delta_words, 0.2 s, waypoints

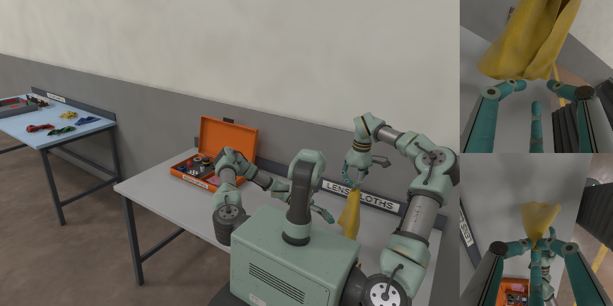R 465 596 982, 2 100 5, -91 4 -42, 2, tips 0 -11 144, 7 4 143, -7 3 143. L 398 781 984, 74 25 -63, -13 -86 -49, 40, tips 0 28 147, 24 -14 146, -24 -14 146. Base. Camera 966, 0 43 90, 100 -1 0

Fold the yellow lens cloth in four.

R right 0 close 1t500511494i487493492m513493492 L right 1 near 2 tipaway 2 cw 3 tipright 1 close 1i500500500m501500500 B500500500
